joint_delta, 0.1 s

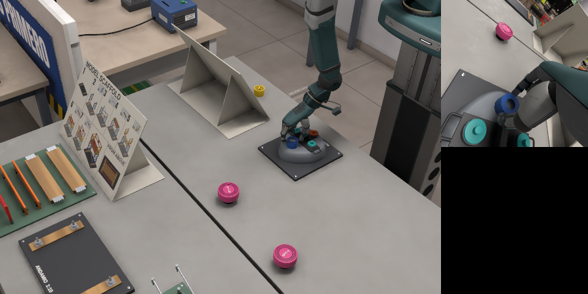R joints 17 78 118 -53 0, 438 -99 83, 0 0 -100, 96 -29 0, 26, tips 18 19 124, 14 74 125, 6 45 70. Torso joints 923. Base. Camera 1434 916 1269, -43 -62 -66, -82 57 0

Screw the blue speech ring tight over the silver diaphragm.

R501500500501500499t484501500i514497500m500500499
